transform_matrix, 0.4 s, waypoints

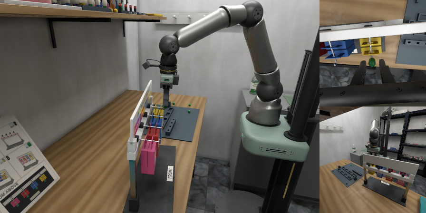R 487 295 266, 4 0 -100, 17 -98 0, 28. Base. Camera 302 1076 573, 24 -89 -38, -96 -27 1
matrix: 0.984 0.173 0.036 0.487 0.173 -0.985 0.003 0.295 0.035 0.004 -0.999 0.266; gripper: 0.028
base: 0.000 0.000 0.000

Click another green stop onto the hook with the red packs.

matrix: 0.984 0.173 0.036 0.481 0.173 -0.985 0.003 0.237 0.036 0.004 -0.999 0.278
